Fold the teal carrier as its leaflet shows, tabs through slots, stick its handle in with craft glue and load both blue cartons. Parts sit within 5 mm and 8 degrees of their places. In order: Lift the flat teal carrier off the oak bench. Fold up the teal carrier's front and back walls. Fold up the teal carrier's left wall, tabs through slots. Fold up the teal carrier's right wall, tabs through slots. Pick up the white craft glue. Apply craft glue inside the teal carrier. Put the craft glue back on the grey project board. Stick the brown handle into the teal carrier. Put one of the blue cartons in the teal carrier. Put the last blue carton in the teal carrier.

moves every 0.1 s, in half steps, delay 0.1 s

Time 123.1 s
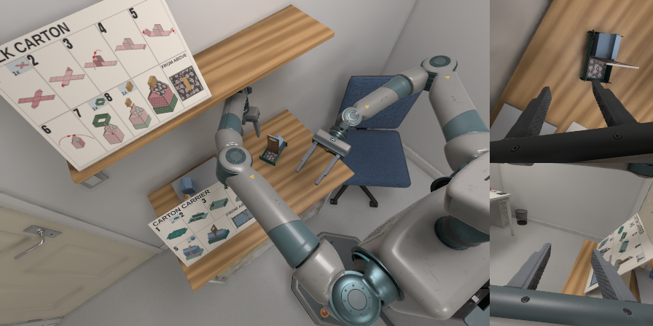C561 R537700337437527427424500565070e656666418 L481733409511599497597489477072e479654328

L385508427498482503500
L386510426498482503500
L386510426500482504500
L386510426500482504500
L386510426500482504500
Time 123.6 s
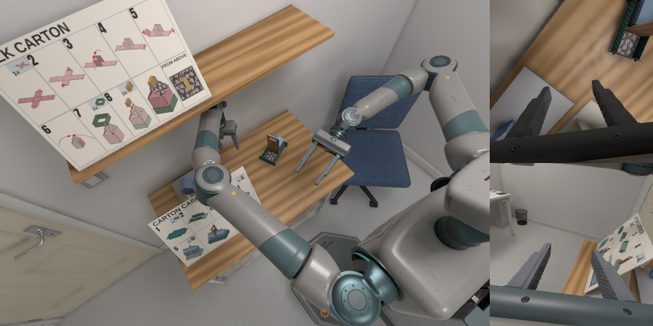C561 R537700337437527427424500565070e656666418 L456735394508600498599491491072e464653313

L388512427500482504500
L388514427500482504500
L388514427501482506500
L389512425501482506500
L389512425501482506500
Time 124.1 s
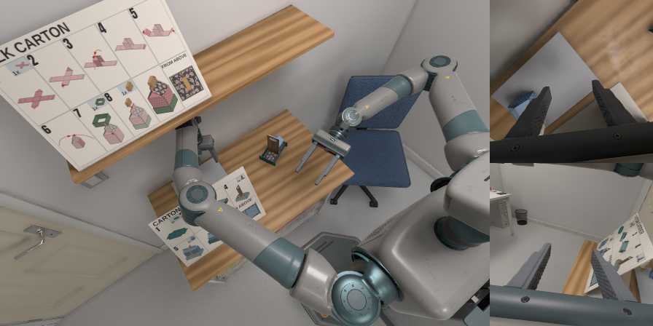C561 R537700337437527427424500565070e656666418 L431738379506600499600494504072e454655300

L389514425500482504500
L390520428498480506500
L395528431500478507500
L415534444500480507500
L441536458501484506500
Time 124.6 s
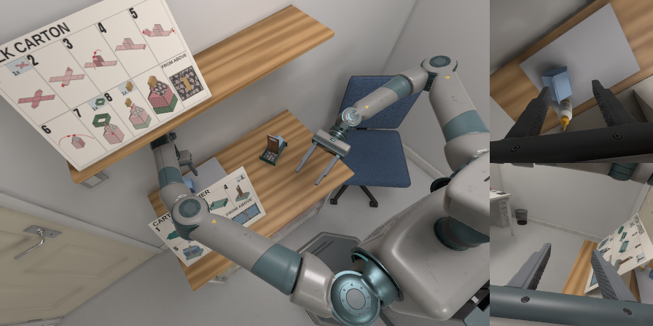C561 R536700337437527427424500565070e656666418 L407743363502600500598498519072e449659292

L470526476501490503500
hold
hold
hold
hold
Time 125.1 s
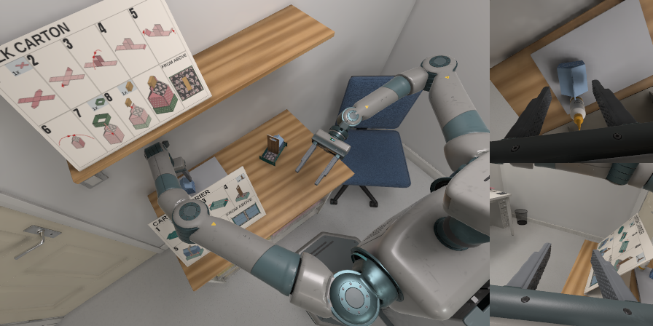C561 R536700337437527427424500565070e656666418 L401748359501600500597499525072e449663290

hold
L502496497
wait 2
L506524502499500502497
L508554505
L510580506499500502497
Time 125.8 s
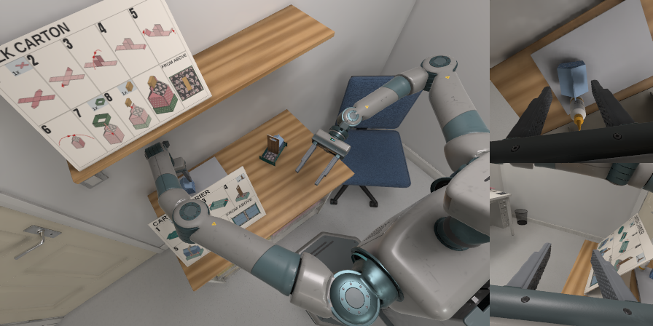C561 R537700337437527427424500565070e656666418 L401750360500600500597500525069e449663290

L505580503
L504556500502502501497
hold
hold
L502496497500500500497
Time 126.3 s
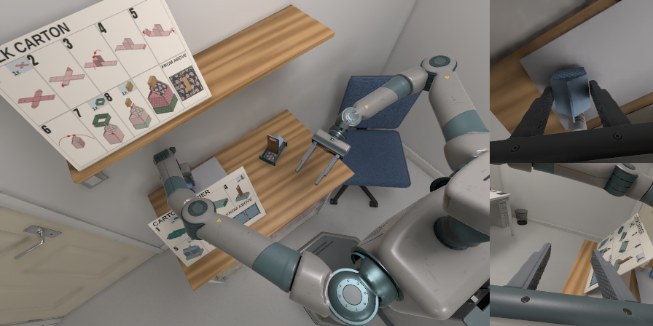C561 R536700337437527427424500565070e656666418 L402763361500600500597500524063e451672294

L502496497
L504498498500500500497
hold
L504496498499500502497
hold
